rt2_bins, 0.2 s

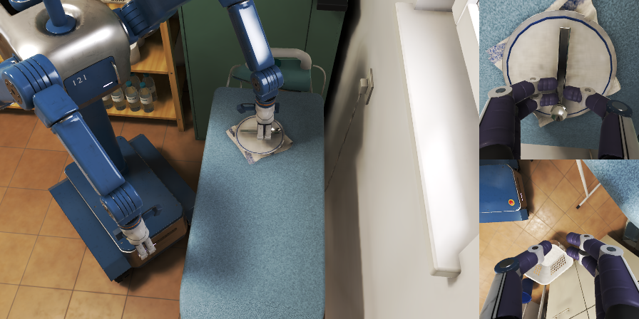R 616 -154 932, 0 0 -100, 100 0 0, 20, tips 0 -19 145, 12 18 146, -12 18 147. L 524 357 905, 0 0 -100, -76 65 0, 5, tips 0 14 129, 12 -10 131, -12 -7 130. Camera 1171 -270 2063, -44 36 -82, 64 77 0

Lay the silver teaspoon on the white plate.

0 128 128 128 128 128 128 213 128 128 128 128 128 128 128 128 128 128 128 122 128 128 128 255 128 128 128 128 128 128 128 128 128
